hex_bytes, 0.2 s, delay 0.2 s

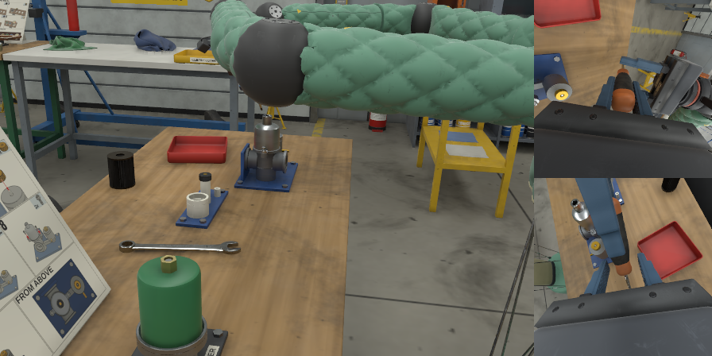R -28 279 1382, -19 75 -63, -96 0 29, 50. L -37 249 1354, 20 72 67, 21 -70 69, 29. Camera 467, 1 36 93, 100 -2 0

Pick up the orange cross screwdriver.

7FA7FB7138008008008B4800800800800800800FFF
